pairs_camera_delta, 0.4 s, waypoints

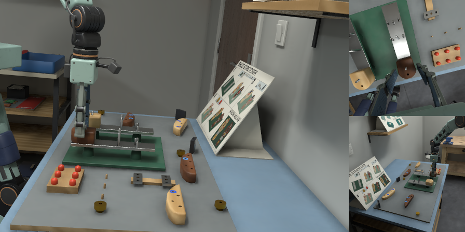R -248 26 1091, -10 96 25, 8 25 -96, 65. Base. Camera 1229, 10 -96 -25

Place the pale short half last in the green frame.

position x=+4 y=-44 z=-11 rotation rx=+0.1 ry=+0.0 rz=+0.1
